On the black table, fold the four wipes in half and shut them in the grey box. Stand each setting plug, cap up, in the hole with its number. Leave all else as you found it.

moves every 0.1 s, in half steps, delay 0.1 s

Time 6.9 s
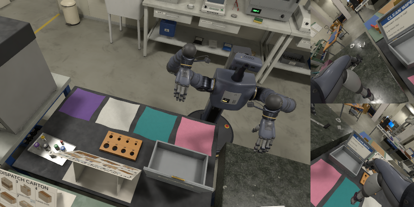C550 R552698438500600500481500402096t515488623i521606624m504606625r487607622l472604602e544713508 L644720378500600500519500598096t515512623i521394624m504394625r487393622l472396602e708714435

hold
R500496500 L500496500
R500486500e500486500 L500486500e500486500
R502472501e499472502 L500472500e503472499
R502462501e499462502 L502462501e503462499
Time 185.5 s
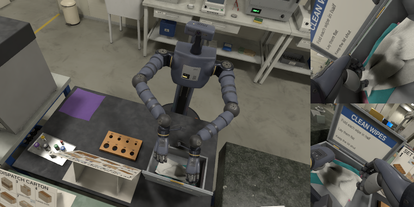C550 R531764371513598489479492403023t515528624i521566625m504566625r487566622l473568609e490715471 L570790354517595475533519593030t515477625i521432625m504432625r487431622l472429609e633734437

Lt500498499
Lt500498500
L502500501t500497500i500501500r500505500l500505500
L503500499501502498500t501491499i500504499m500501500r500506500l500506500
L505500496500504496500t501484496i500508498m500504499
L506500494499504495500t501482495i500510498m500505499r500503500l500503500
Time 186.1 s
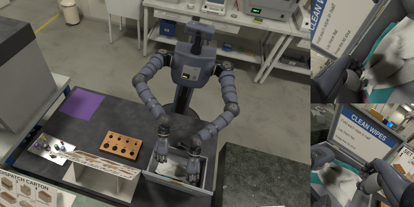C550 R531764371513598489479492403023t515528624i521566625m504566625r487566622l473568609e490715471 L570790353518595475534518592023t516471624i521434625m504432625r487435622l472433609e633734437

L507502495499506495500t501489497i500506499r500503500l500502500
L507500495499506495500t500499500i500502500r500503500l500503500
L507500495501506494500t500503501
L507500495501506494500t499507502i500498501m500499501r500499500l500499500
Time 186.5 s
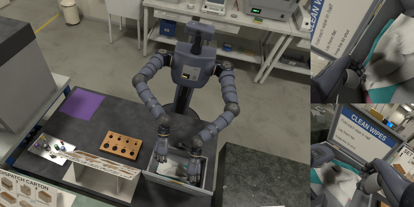C550 R531764371513598489479492403023t515528624i521566625m504566625r487566622l473568609e490715471 L572790352521594473539517591005t516459621i521441624m504437624r487439622l472437609e633734437

L506500494500504493500t499510503i500495501m500498501r500496500l500496500
L507502495499504495500t499511503i500494501r500495500l500495500
L504502498500504496500
hold
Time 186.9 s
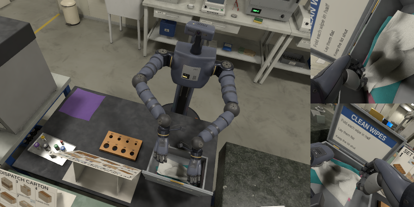C550 R531764371514598489479492403023t515528624i521566625m504566625r487566622l473568609e490715471 L573790351524593472543515589020t515470624i521435625m504435625r487435622l472433609e633734437

hold
Li500499501
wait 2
Li500501500
L502496501
L502484501
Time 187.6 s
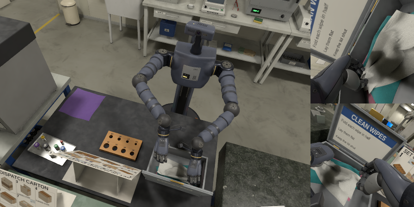C550 R531764371513598489479492403023t515528624i521566625m504566625r487566622l473568609e490715471 L573790351525593473543514589023t515472624i521434626m504435625r487434622l472432609e633734437

L500470500
L500460500
L499454502
L499454502501500503500
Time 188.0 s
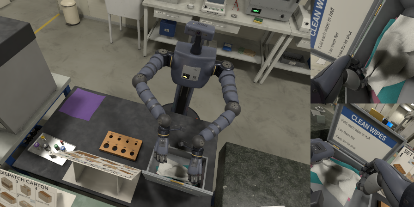C550 R531764371514598489479492403023t515528624i521566625m504566625r487566622l473568609e490715471 L574785351525593473543514589023t515472624i521434626m504435625r487434622l472432609e634731437

L498458503503500506500
L499462506506500510500
L499460506506500513500
L499462509510500515500
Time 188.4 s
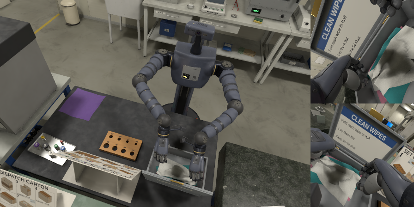C550 R531764371514598489479492403023t515528624i521566625m504566625r487566622l473568609e490715471 L573776352521595475543514589023t515472624i521434626m504435625r487434622l472432609e636727437

L497466512512498519500
L497468512514498524500
L496472514515498525500
L497478517516498528500
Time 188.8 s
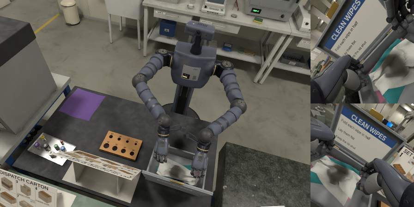C550 R531764371514598489479492403023t515528624i521566625m504566625r487566622l473568609e490715471 L572768354507598483540513591023t515472624i521434626m504435625r487434622l472432609e640725437

L497484517518498529500
L499488513515500525500
L498492511512500519500
L499496506506500510500
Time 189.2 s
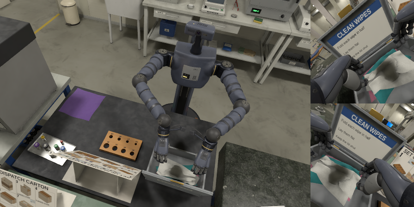C550 R531764371514598489479492403023t515528624i521566625m504566625r487566622l473568609e490715471 L571764358487599495537510592023t515472624i521434626m504435625r487434622l472432609e646727437

hold
hold
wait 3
L499502502
hold
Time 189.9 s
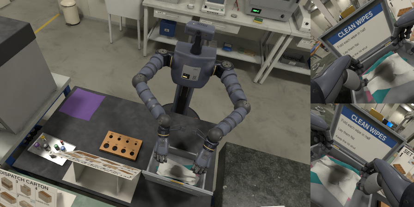C550 R531764371513598489479492403023t515528624i521566625m504566625r487566622l473568609e490715471 L570764359482598497536509593023t515472624i521434626m504435625r487434622l472432609e647727437

hold
hold
L501500498499502497500
L504500498500506493500t500499500i500501500r500501500l500501500
L505500496499510490500t500495499i500504499
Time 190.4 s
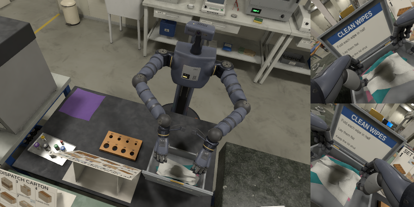C550 R531764371513598489479492403023t515528624i521566625m504566625r487566622l473568609e490715471 L570764359483599497537509592023t515472624i521434626m504435625r487434622l472432609e647727437

L506500494498512487500t500497500i500502500m500502501r500502500l500502500
L508502493496516486500t501491498i500505499m500502500
L508502493497518485500t500499500i500501500m500502500r500503500l500503500
L508504493497518482500t500494499i500504499m500502499
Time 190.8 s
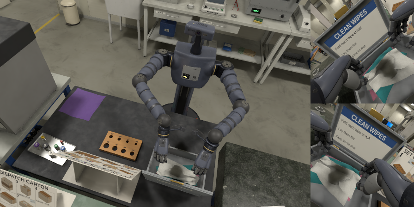C550 R531764371513598489479492403023t515528624i521566625m504566625r487566622l473568609e490715471 L572764358492600497546506588016t515468624i521438625m504436625r487436622l472434609e644726437

L507506495497516482500t501487496i500508498m500504499r500503500l500503500
L507510495497516482500t500498500i500502500m500501500
L507510495495518481500t501490496i500506498m500504499r500502500l500502500
L508512493495518481500t499506502i500498501m500499500
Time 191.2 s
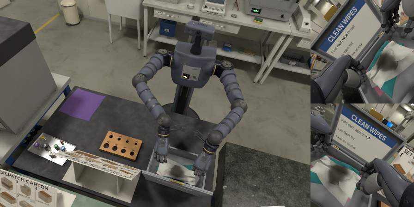C550 R531764371513598489479492403023t515528624i521566625m504566625r487566622l473568609e490715471 L574766357505600495558501581001t516458621i521444624m504439624r487439622l472437609e640725437

L507512495496518484500t501494498i500504499m500502499r500502500l501502500
L506512497497516482500t499507503i500498501m500501501r500502500
L508514498495516481500t500498500i500501500m500501500r500503500l500503500
L508514498495516481500t502485494i499508497m500504499
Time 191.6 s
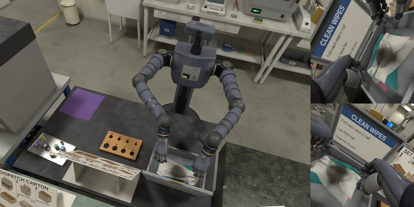C550 R531764371513598489479492403023t515528624i521566625m504566625r487566622l473568609e490715471 L577768355518598491568494573000t516458622i521445624m504441624r487441622l473439609e637725437

L508516498497516482500t500501500i500499500m499500500
L507518500495518481500t501494498i500503499m500502500
L509520501493518480500t500507503i500499501m500500501
L509524501491520481500t501500500i500501500
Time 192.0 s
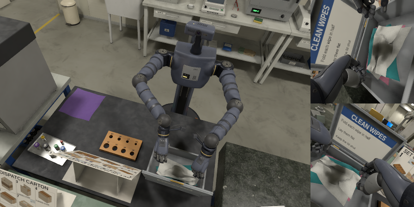C550 R531764371513598489479492403023t515528624i521566625m504566625r487566622l473568609e490715471 L579772354530594484576486564000t515457622i521445624m504442624r487443622l472441609e634726437

L509528501488522481500t500503501i500499500m500499500
L509534501487520483500t500499500i500501500m500501500
L509536501488516484500t501486495i500507498m500504499e513508501
L506538501493510489500t503475488i499514494m500507497
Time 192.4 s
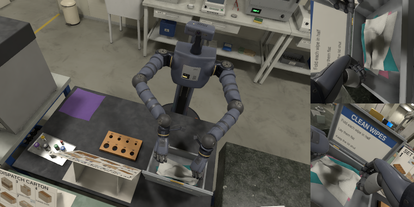C550 R531764371514598489479492403023t515528624i521566625m504566625r487566622l473568609e490715471 L581778354540587471582480553000t516459623i521445624m504443625r487443622l472441609e637728437

L504536500t499506502i500499501m500500501
L503538502500502500500
L503534499t500510503i500499501
L502530501t500504501
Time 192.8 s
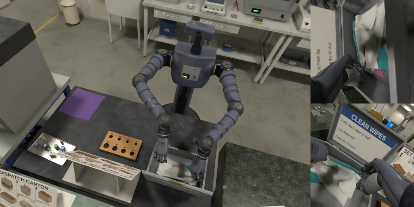C550 R531764371514598489479492403023t515528624i521566625m504566625r487566622l473568609e490715471 L582786354543584466584477550000t515458623i521445625m504445625r487443622l472441609e638731437

L500524500
hold
L500504500
hold
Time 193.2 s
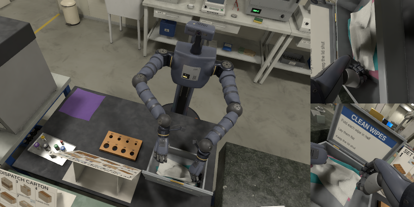C550 R531764371513598489479492403023t515528624i521566625m504566625r487566622l473568609e490715471 L582791354543584466584478549003t515462624i521444626m504444625r487443622l472441609e637734437

hold
L501500505i500500499
L501500510
L503500511
L502498513
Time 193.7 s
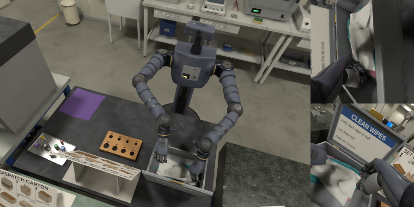C550 R531764371514598489479492403023t515528624i521566625m504566625r487566622l473568609e490715471 L583791355542584466584478550003t515462624i521445625m504444625r487443622l472441609e638734437

L501498514i500500501
L502500513
L503500511
L503500511
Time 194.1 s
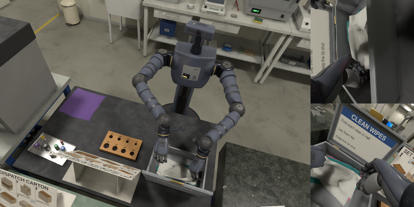C550 R531764371514598489479492403023t515528624i521566625m504566625r487566622l473568609e490715471 L583791358542584466584478550003t515462624i521444626m504444625r487443622l472441609e641734437

hold
hold
hold
L500500504
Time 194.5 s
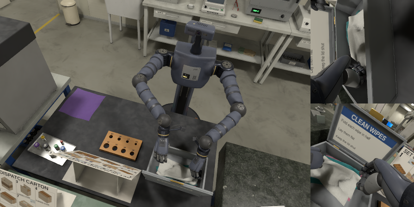C550 R531764371513598489479492403023t515528624i521566625m504566625r487566622l473568609e490715471 L583791359543584466584478550003t515462624i521444626m504444625r487443622l472441609e643734438

L499500509
L500500512
L500500512
L500500512
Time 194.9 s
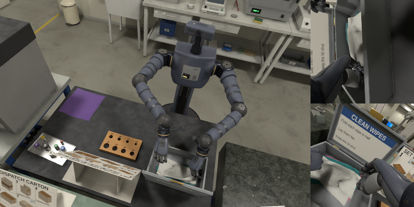C550 R531764371513598489479492403023t515528624i521566625m504566625r487566622l473568609e490715471 L583791361543584466584478550003t515462624i521444626m504444625r487443622l472441609e644734438

L500500512
L500500512
L501500510e507492500
L501500505
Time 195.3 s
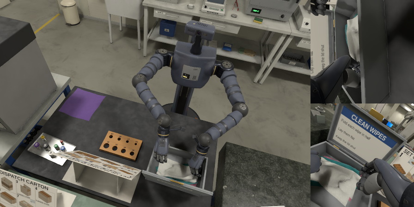C550 R531764371514598489479492403023t515528624i521566625m504566625r487566622l473568609e490715471 L583791363542584466584478550003t515462624i521444626m504444625r487443622l472441609e646734438

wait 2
Li500500499
L500498500i500499499
L498488499i500499500
L498474499t500501500m500499500l500499500
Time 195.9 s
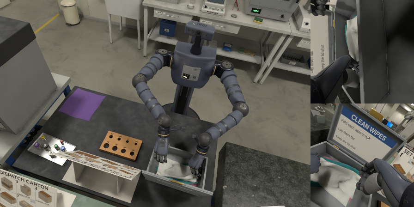C550 R531764371513598489479492403023t515528624i521566625m504566625r487566622l473568609e490715471 L583791364543584466584478550003t515462624i521444625m504444625r487443622l472441609e647733438

L498464499
L499460497t500502500i500499500m500498500r500498500l500498500
L498460496502498501500
L494460494502496504500t501502500i500498500m500498500r500498500l500498500
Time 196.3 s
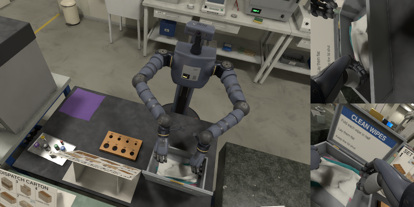C550 R531764371513598489479492403023t515528624i521566625m504566625r487566622l473568609e490715471 L583784363542584466584478549005t514463624i521443625m504443625r487443622l472440609e647730437

L492462493507490508500i500498500
L493464492511484513500t500503500i500497500m500498500r500498500l500498500
L492466490513482517500i500498500
L492470490513480517500t500503500i500498500m500498500r500497500l500498500
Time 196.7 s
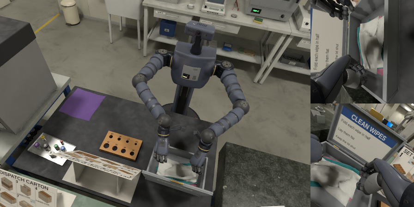C550 R531764371513598489479492403023t515528624i521566625m504566625r487566622l473568609e490715471 L582776362539588473581480555010t515465624i521441625m504441625r487441622l472438609e644727437

L492476490512478519500m500498500
L491480492509478519500i500498500m500498500l500498500
L491482495506480517500
L493484496503482518500t500501500m500499500r500499500
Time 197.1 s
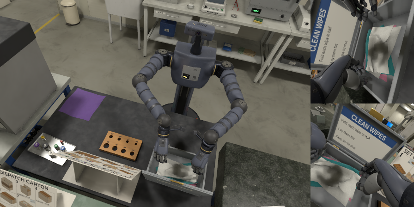C550 R531764371513598489479492403023t515528624i521566625m504566625r487566622l473568609e490715471 L579771360529595487574486565015t515468624i521439625m504438625r487438622l472436609e641725437

L493486496503482518500
L493486496503482518500t500502500i500499500m500499500r500499500l501499500e505492499
L490488497502484517500r500499500
L490488497502484517500i500499500m500499500r500499500l500499500
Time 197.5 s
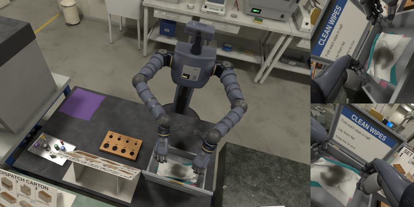C550 R531764371513598489479492403023t515528624i521566625m504566625r487566622l473568609e490715471 L577768360517598493566493575017t515469624i521438625m504437625r487437622l472435609e641725437

L491488499504482516500i500499500m500499500r500499500
L491488499503482518500t500501500i500499500m500499500r500499500l500499500
L491492499502484517500i500499500m500499500
L491494499503484518500t500501500i500499500m500499500r500499500l500498500
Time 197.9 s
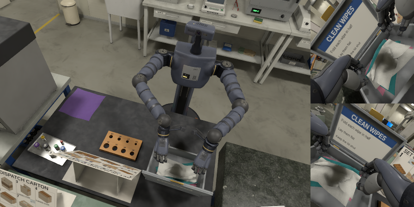C550 R531764371514598489479492403023t515528624i521566625m504566625r487566622l473568609e490715471 L574765359505600497556500583019t515470624i521436625m504436625r487436622l472434609e643725437

L492494498503484518500i500499500m500499500
L491496499502484517500t500501500i500499500m500499500r500499500
L491496499500484516500
L493496500501486514500i500499500m500499500r500499500
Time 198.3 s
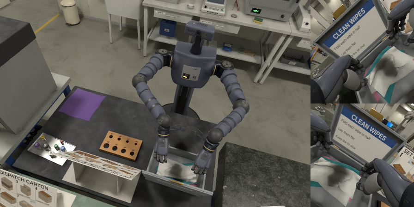C550 R531764371514598489479492403023t515528624i521566625m504566625r487566622l473568609e490715471 L572764359492600498545505589021t515471624i521435625m504435625r487435622l472432609e645726437

L495498501500490512500
L496500502499494509500
L497500501501496505500
hold
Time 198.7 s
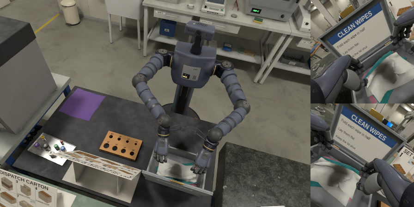C550 R531764371514598489479492403023t515528624i521566625m504566625r487566622l473568609e490715471 L570764359483598497537509593022t515472624i521434625m504434625r487434622l472432609e647728437

hold
hold
L496504502492500490500i500501500m500501500r500501500
L493510505484498484500i500501500r500502500l500502500
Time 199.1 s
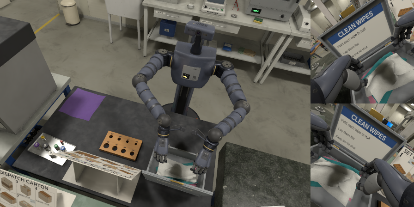C550 R531764371514598489479492403023t515528624i521566625m504566625r487566622l473568609e490715471 L570764359482598498536509593022t515472624i521434625m504434625r487434622l472432609e647728437

L487518506480496479500t501493498i500504499m500502499
L486524508476494474500t500498500i500503500m500503500r500502500l500503500
L486530508476494474500t501493498i500504499m500503499
L489534507478494478500t502483494i499509497m500505498r500502500l500502500
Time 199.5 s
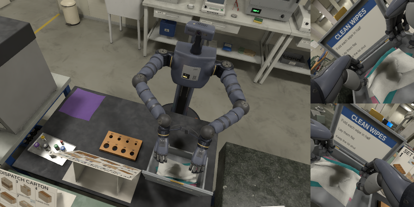C550 R531764371513598489479492403023t515528624i521566625m504566625r487566622l473568609e490715471 L568767360498599483535517592016t515468623i521437625m504436625r487436622l472434609e644728437

L490538508483496481500t500501501i499500500m500501500
L493540508486498485500t500494498i500504499m500502499r500503500l500502500
L494542506488498488500t499509504i501497502m500500501
L497544505492498490500t500499500i501500500l500502500
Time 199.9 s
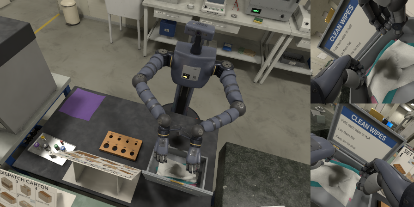C550 R531764371513598489479492403023t515528624i521566625m504566625r487566622l473568609e490715471 L567775361513594470535524590007t516462622i520441624m504439624r487438622l472436609e640731437

L500548507t501487495i500506498m500504499
L501548510t500498500i500501500m500501500
L503544511t501488496i499507498m500503499
L502534508t499510503i500495501m500498501
